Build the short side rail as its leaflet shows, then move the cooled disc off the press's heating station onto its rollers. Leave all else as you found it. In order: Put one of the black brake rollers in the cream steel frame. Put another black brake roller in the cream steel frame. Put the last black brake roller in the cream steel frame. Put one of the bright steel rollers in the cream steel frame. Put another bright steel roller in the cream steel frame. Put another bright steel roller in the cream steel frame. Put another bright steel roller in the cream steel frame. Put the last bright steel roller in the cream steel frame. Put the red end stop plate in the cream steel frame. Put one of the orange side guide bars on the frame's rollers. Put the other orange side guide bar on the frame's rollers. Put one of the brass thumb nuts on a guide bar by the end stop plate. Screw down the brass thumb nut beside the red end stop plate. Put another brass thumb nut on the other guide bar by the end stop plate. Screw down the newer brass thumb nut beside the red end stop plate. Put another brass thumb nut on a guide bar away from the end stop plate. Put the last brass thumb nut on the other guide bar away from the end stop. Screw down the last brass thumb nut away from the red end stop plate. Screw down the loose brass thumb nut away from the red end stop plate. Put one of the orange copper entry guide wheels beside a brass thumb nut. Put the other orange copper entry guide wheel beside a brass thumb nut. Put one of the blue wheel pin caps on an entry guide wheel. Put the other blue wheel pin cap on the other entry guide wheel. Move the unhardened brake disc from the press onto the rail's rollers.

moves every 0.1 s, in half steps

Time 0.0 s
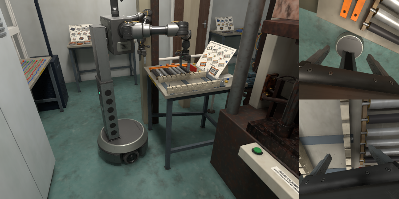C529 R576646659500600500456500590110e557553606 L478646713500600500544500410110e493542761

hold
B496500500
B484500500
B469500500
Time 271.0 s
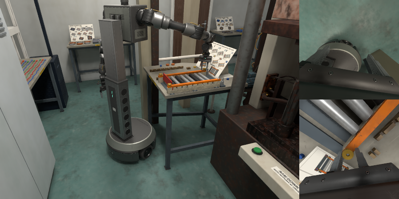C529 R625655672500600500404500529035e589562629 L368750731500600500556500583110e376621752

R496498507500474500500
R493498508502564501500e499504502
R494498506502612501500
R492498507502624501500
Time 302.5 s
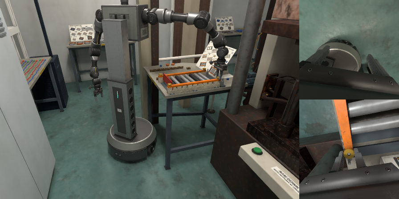C529 R641654615500600500457500590034e594539616 L354750708500600500528500596110e355621730

R496498501501376501500
R500498500500376500500
R500500500500374500500
R500500500500374500500
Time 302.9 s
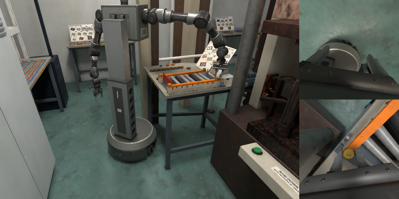C529 R641654615500600500403500523035e594539616 L354750708500600500528500596110e355621730

R500500500500374500500
R500500500500392500488
R500500500500474500500
R499500499500564500500
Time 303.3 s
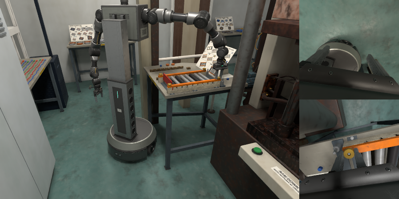C529 R641654616500600500402500479029e594539617 L354750708500600500528500596110e355621730

R500500500500612500500
R497500500499624501500
R497500500499626501490
R497500500500622500500
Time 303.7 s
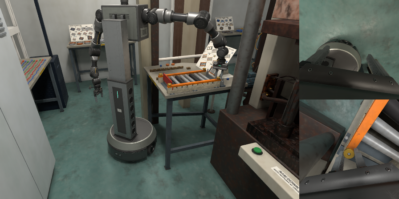C529 R641654616500600500421500562029e594539617 L354750708500600500528500596110e355621730

R497500500500624500500
R497500500500608500510
R496500501500526500506
R496498501500434500500
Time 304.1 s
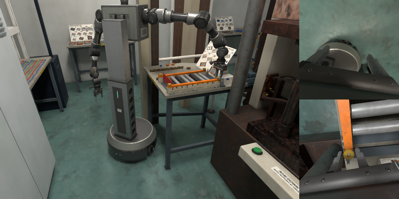C529 R640654616500600500454500589035e594539616 L354750708500600500528500596110e355621730

R500498500500386500500
R503500500500376500500
R500500500500376500500
R500500500500378500500
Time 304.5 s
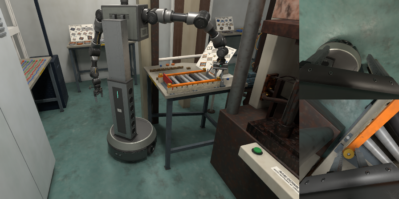C529 R641654616500600500402500521035e594539617 L354750708500600500528500596110e355621730

R500500500500376500500
R500500500500392500487
R499498501500476500500
R500500500500566500500
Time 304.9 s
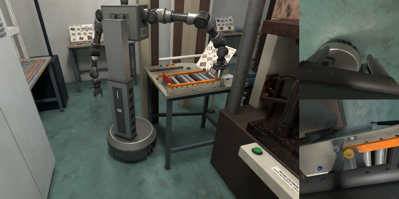C529 R641654616500600500402500478029e594539617 L354750708500600500528500596110e355621730

R500500500500614500500
R497500500500624500500
R497500500499624501500
R497498500499624501490
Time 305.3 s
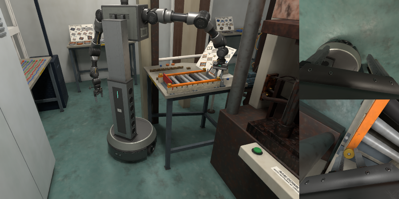C529 R641654616500600500421500561029e594539617 L354750708500600500528500596110e355621730

R497498500500624500500
R497498500500610500510
R496498501500524500506
R496498501500434500500
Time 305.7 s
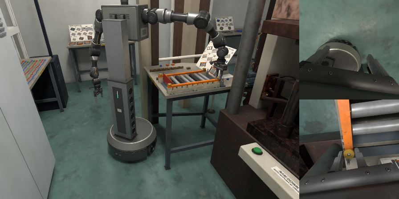C529 R641654616500600500454500589035e594539617 L354750708500600500528500596110e355621730

R499498501500386500500
R500500500500378500500
R500500500500376500500
R500500500500374500500
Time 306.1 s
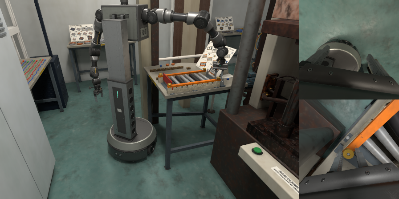C529 R641654615500600500402500522035e594538617 L354750708500600500528500596110e355621730

R501500499500376500500
R500500500500392500488
R500500500500474500500
R501498501500564500500
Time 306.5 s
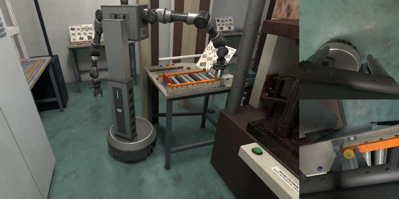C529 R641654615500600500402500479035e594539617 L354750708500600500528500596110e355621730

R500500500500612500500
R500500500500622500500
R499500501500626500500
R497500500500626500500
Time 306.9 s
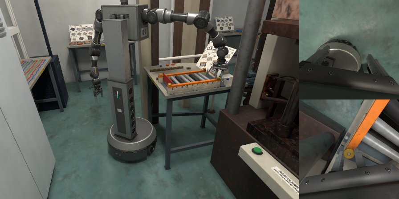C529 R641654616500600500421500562029e594539617 L354750708500600500528500596110e355621730

R497500500500626500500
R497500500500614500500
R496500501500574500500
R496500501500530500490
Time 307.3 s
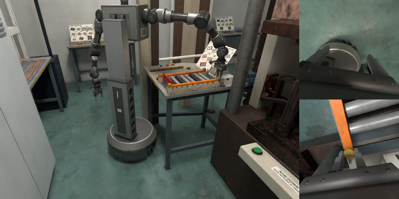C529 R641654615501600500475500597029e594539617 L354750708500600500528500596110e355621730

hold
hold
R499498501500500500500
hold
hold
hold
R499498501500500500500
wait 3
R499498501500492500510
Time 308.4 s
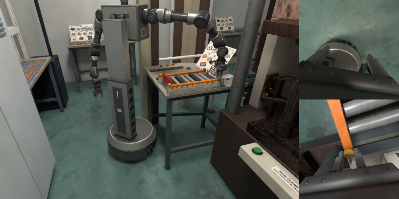C529 R641654615501600500477500597029e594538617 L354750708500600500528500596110e355621730

R497498500500452503506
R496498501500408503500
R497500500500384500500
R500500500501378499500
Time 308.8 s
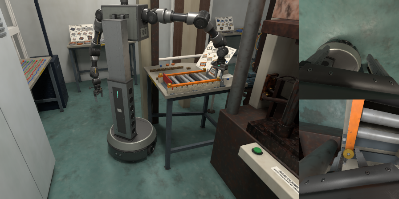C529 R641654616500600500430500571035e594539617 L354750708500600500528500596110e355621730

R500500500500376500500
R500500500500378500500
R500500500500376500500
R500500500500388500488
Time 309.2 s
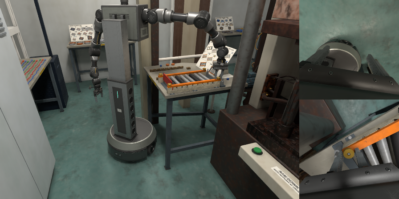C529 R641654616499600500400499491035e594539617 L354750708500600500528500596110e355621730

R500500500500464500500
R500500500500556500500
R499500499499610499500
R499500499499624499500
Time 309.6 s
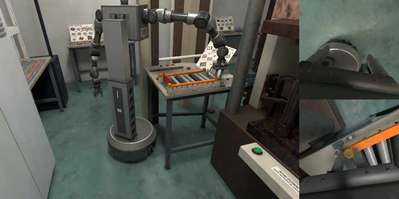C529 R641654616500600500400500508029e594539617 L354750708500600500528500596110e355621730

R499500499500622500500
R497498500500622500490
R497498500500624500500
R497498500500614500510
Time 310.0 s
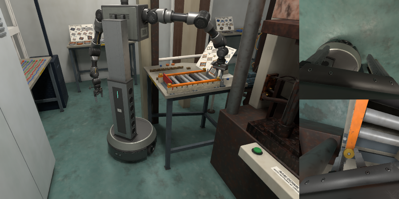C529 R641654616500600500442500582029e594538617 L354750708500600500528500596110e355621730

R496498501500534500506
R496498501500442500500
R497498500500390500500
R500500500500376500500
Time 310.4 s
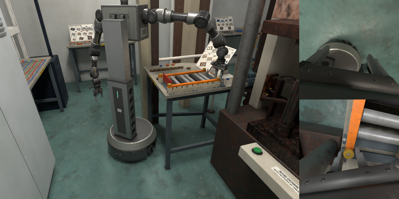C529 R640653616500600500429500570035e594538617 L354750708500600500528500596110e355621730

R503500500500376500500
R501500501500376500500
R500500500500376500500
R499500499500386500487
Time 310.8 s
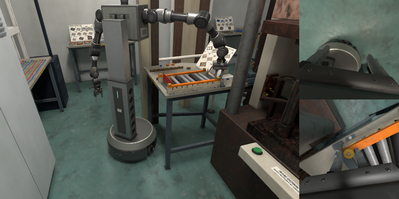C529 R641654616500600500401500489035e594538617 L354750708500600500528500596110e355621730

R500498500500464500500
R500500500500558500500
R500500500500610500500
R499500499500624500500
